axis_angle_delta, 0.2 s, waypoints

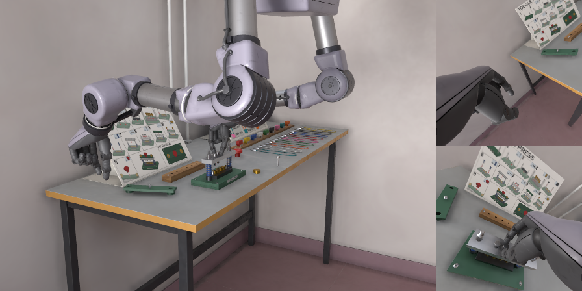R 356 -278 109, 2 8 -100, 98 -18 0, 2, tips 14 35 125, 21 59 126, 5 44 65, -12 42 58, -28 40 52. L 354 300 181, -4 -14 -99, -97 26 0, 15, tips 15 -25 124, 22 -67 126, 5 -44 74, -11 -40 66, -27 -38 59. Base. Camera -421 1088 496, 48 -85 -23, -87 -49 0

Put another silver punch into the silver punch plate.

right position: 0.0 0.0 0.2; gripper: 0.3; thumb: 0.0 -0.1 0.0; index: 0.0 0.1 0.0; middle: 0.0 0.0 0.0; ring: 0.0 -0.1 0.1; little: 0.0 0.0 0.0
left position: 0.0 0.0 0.0; thumb: 0.0 0.0 0.0; index: 0.0 0.0 0.0; middle: 0.0 0.0 0.0; ring: 0.0 0.0 0.0; little: 0.0 0.0 0.0
